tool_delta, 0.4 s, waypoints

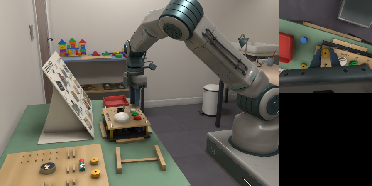R -20 349 1028, 0 100 0, 57 0 -82, 23. Base. Camera 423, 0 29 96, 100 0 0

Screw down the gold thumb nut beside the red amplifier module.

R500500499500500614477 B500500500
